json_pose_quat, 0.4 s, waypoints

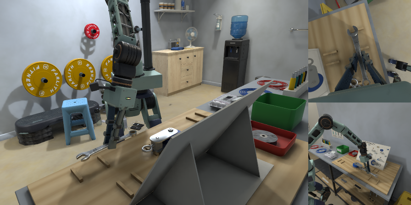R 590 -207 90, 13 -31 -94, -92 -39 0, 17. Base. Camera 1168 -242 424, -89 29 -35, 32 95 -4
{"arm": {"position": [0.590, -0.207, 0.090], "rotation": [0.094, 0.823, -0.542, 0.143], "gripper": 0.017}, "base": [0.000, 0.000, 0.000]}

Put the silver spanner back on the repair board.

{"arm": {"position": [0.608, -0.269, 0.059], "rotation": [0.092, 0.827, -0.535, 0.147], "gripper": 0.002}}
